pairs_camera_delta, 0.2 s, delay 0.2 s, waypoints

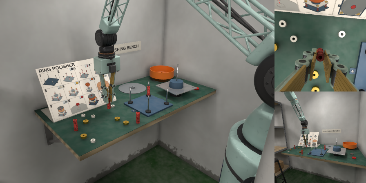R -162 38 1250, -1 92 39, 77 -24 58, 18. Base. Camera 625, 1 -92 -39

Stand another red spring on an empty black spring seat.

position x=+28 y=-36 z=+15 rotation rx=+0.0 ry=+0.0 rz=-0.2 grip=-10 | base forward=+0 left=+0 turn_left=+0.0
